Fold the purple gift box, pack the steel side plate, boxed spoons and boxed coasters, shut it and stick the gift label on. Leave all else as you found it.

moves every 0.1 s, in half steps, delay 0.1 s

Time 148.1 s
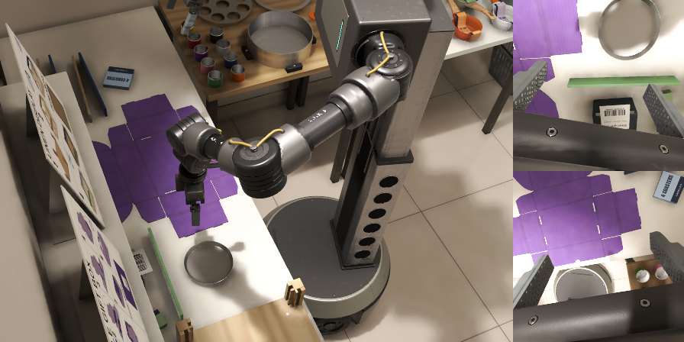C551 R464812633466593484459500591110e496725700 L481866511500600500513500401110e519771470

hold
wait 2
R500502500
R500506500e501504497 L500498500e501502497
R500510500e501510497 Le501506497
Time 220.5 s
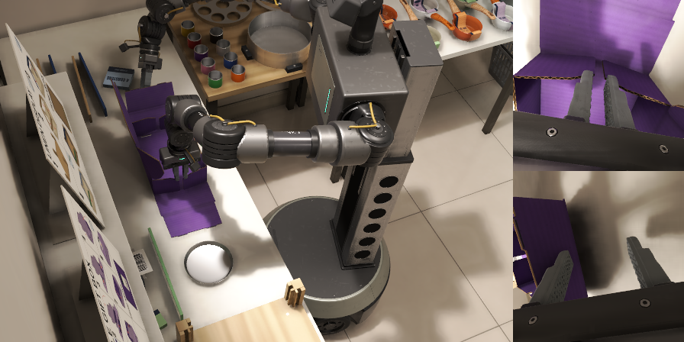C551 R432906650490569429473567569062e498837714 L469902561500600499406499465015e499806515

hold
R509492474495502496514
R521480449488502493517e508504512
R528478428484502491500e507510507 L497526499
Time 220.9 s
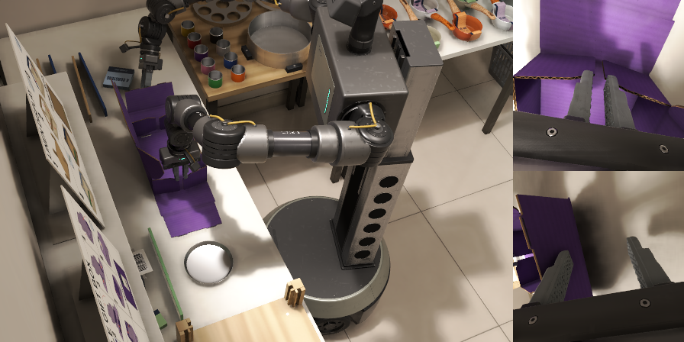C551 R434904647491568427474569568068e499837714 L469902561500600499406499465015e498806515

R528486420487500492500 L498524501
R526494424
R522494429500500500490
R521490435508500504500
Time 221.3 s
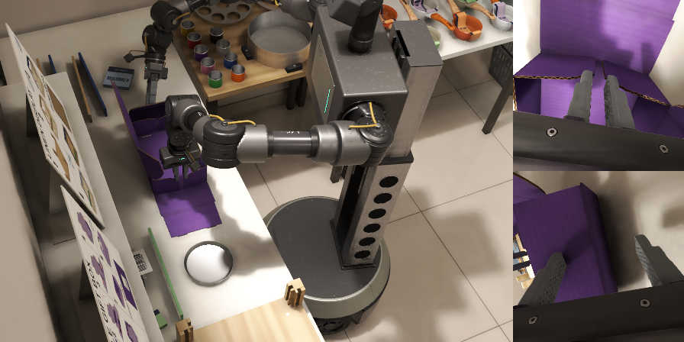C551 R440901632493563423478575563079e499840714 L469902561500600499406499465015e498806515

R521486435512500504484
R516490445515498504500
R511498456515498504497
R506508467516498506500
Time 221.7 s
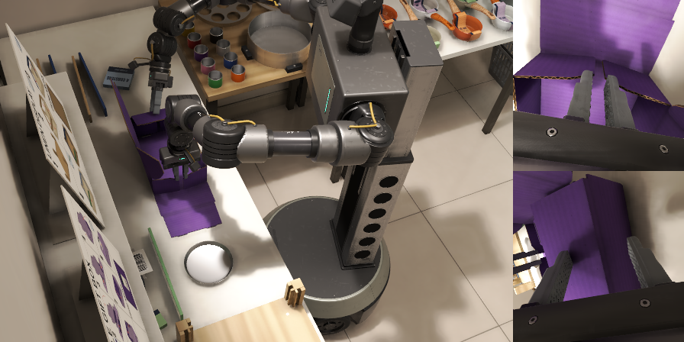C551 R444898620490569428475569568060e497839711 L469902561500600499406499465015e498806515

R500516476522500507495
R496524481530500511500
R491528484536500514490
R491532487542500515500
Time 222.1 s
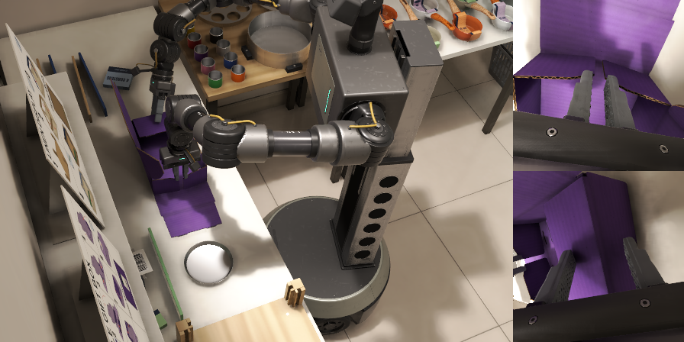C551 R445900615486579440471555578049e493837706 L469902561500600499406499465015e498806515

R487532492545500516490
R485534496545500516500
R484536494542500515496
R482544495539502515500
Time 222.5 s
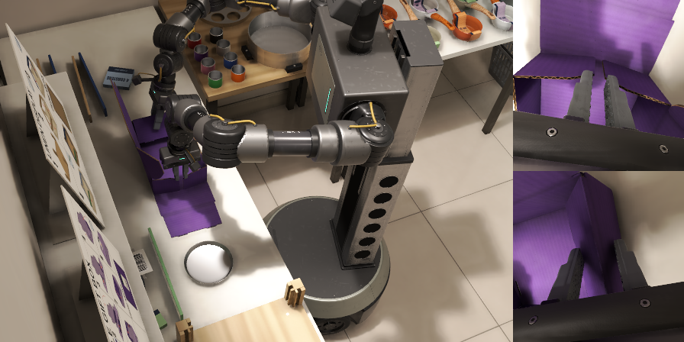C551 R444906615476591466466525591032e487832694 L469902561499600499406499465015e498806515

R483546497535500515490
R486536500526500514500 L499520498
R487526499517500508490 L497514499
R486518505508500502484 L497508499
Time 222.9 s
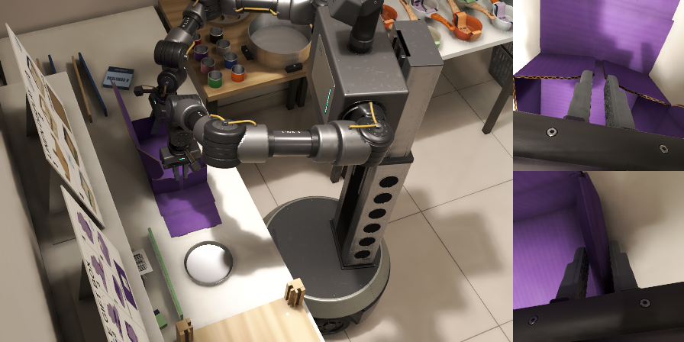C551 R441911615467593486465501594020e483831681 L469902561499600499406499465015e498806515

R489512505502500499491 L497502502
R493510505500502500494
R493508505500502500495
R495508503500502500495
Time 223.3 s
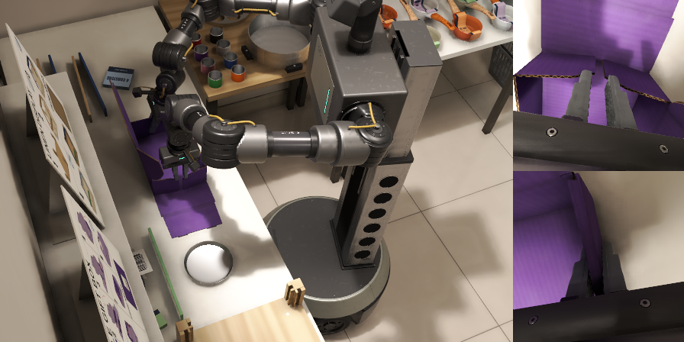C551 R440911616467594488465500594010e482830680 L468901561500600499406500466017e499806515

hold
hold
R497508502
R497508502500502500509e499496498
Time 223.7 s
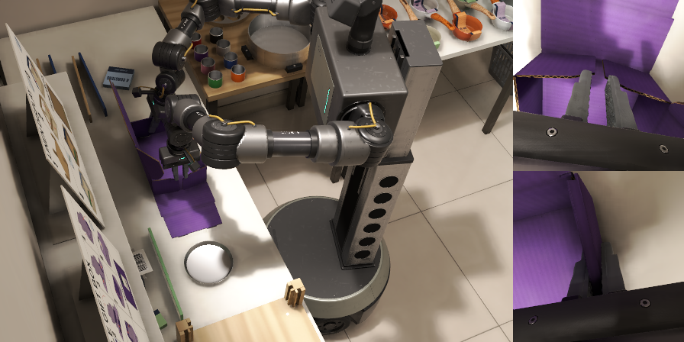C551 R440912616467594488464500593008e482830680 L468901561500600500406500466017e499806515

R497514502
R497520502
R497528502
R498534504502502499500
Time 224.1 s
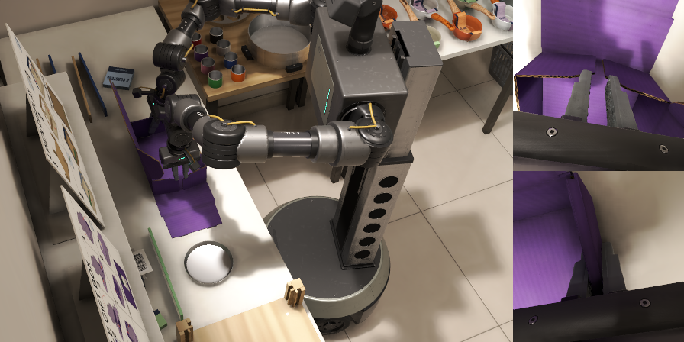C551 R440912616466593487465500593009e482830680 L469901561500600500406500466018e499806515

R499536506
R499536506
R499540506
R497546507
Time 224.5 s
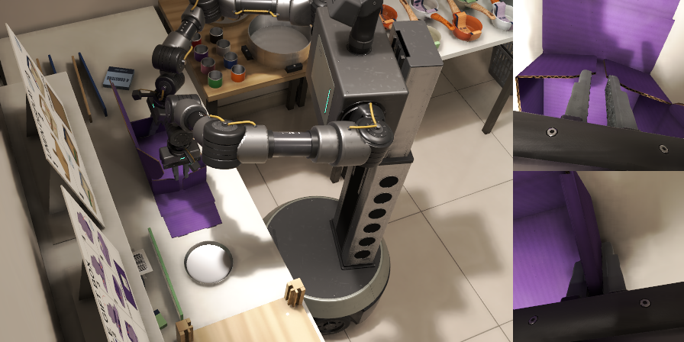C551 R440915616468594488465500594009e482832679 L469901561500600500406500466018e499806515

R496544505 L496506501
R496542505499500506509
hold
hold
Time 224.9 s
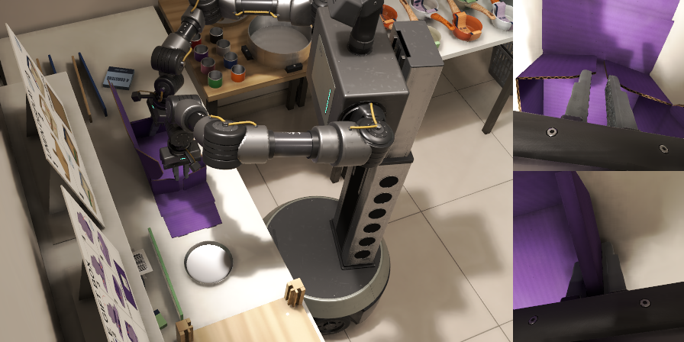C551 R440916616469595489465500594010e482832678 L469901560500600500406500465018e499806514

hold
hold
R492534503 L498494497499500498503
R492532503 L499486488501498497518
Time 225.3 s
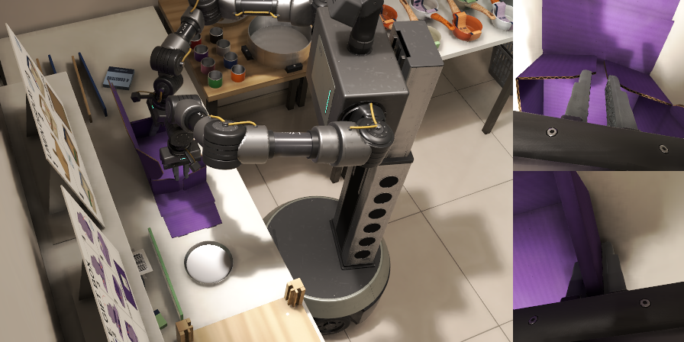C551 R441916616471595490465499594010e482832677 L469901560500600500406500466018e499806514

R492530503 L506492469
R492528503 L510510454500500500516
L508536466e506512469
L499550488500500500491
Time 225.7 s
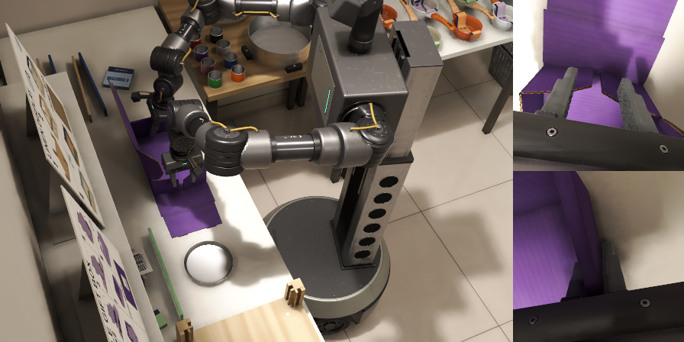C551 R441916616471595490465499594010e482832677 L471901554500600500406500465047e500805509

L492540513
L486518529500500500492
L477504552500500500500
L470502569500500500537
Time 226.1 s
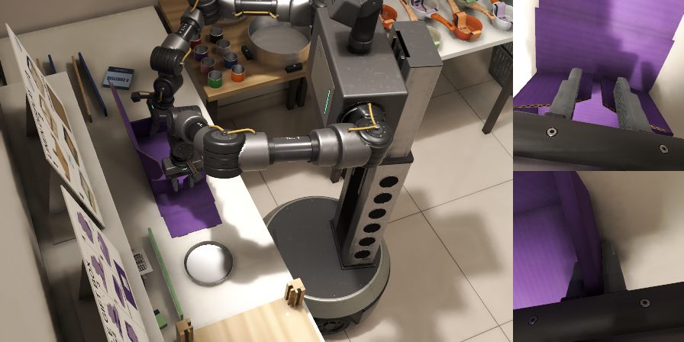C551 R441916616471595490465499594010e482832677 L470907557500600500406500465038e499809510

L468504573
L471504564499500498540
L474504547500500500540
L477504533500500500529
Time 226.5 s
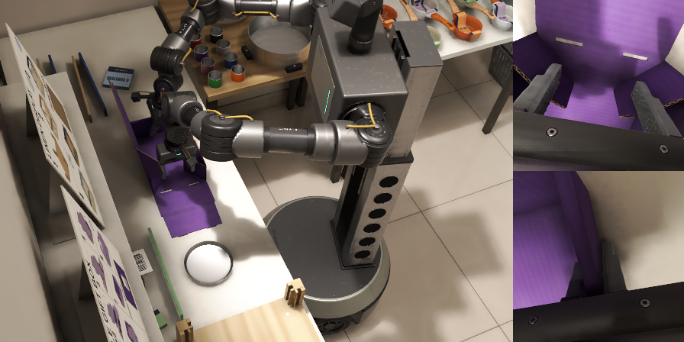C551 R440916616471595490465499594010e482832677 L465907570501600499406500465088e497811524

L475502517
L477502509
L492502506
L513504508
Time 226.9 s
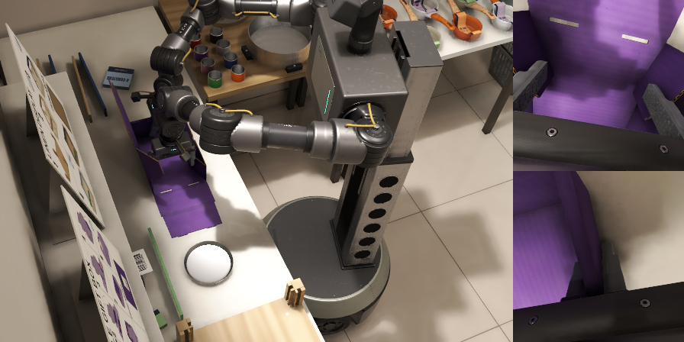C551 R440916616471595490465499594010e482832677 L461907573500600499406500465110e497812530

L524504510
L523504509502500499490e500494490
L507502495502500499490
L493500478500500500490
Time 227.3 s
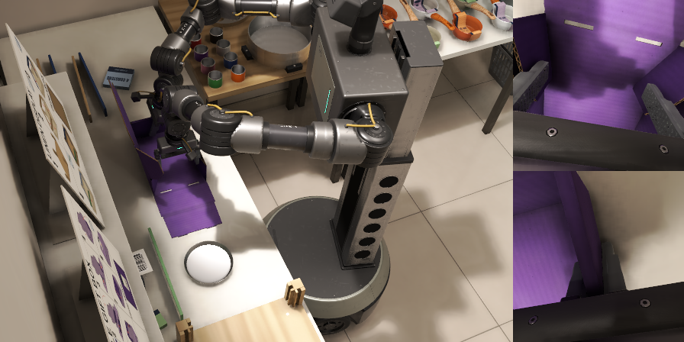C551 R440916616470595490465499594010e482832677 L466907575500600500406500465100e497812529

L494494463499500498490
L503484452499500498490
L514474442500502500460
L518468434500508500460
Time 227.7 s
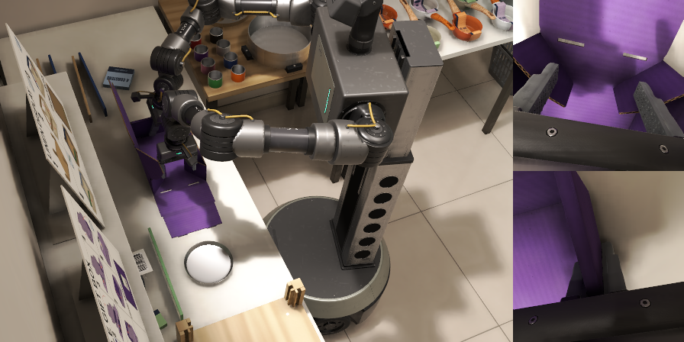C551 R440916616470595490465499594010e482832677 L467904567500600500406500465080e497810523

L521466428498530501460
L521468425497558502460e525448430
L522478422493580505472
L521488418493594505480
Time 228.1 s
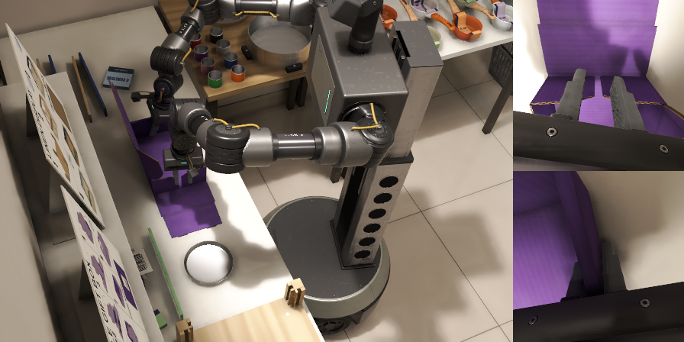C551 R440916616470595490465499594010e482832677 L472897552497600499400497492022e501802508

L521506418491600504500
L520520416489602502491
L522530419489602502500e526494443
L522536422491598504500e531518428
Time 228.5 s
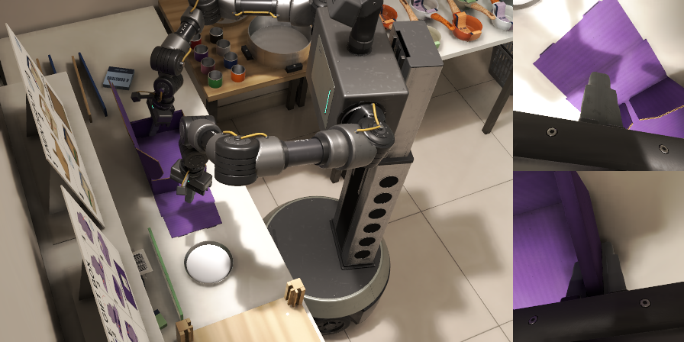C551 R440916616470595490465499594010e482832677 L477898535492600496418496557000e506796495

L520556426493586505500e533558414
L515570434496570505500e534572419
L508552458498542504500
L500522486499518503500
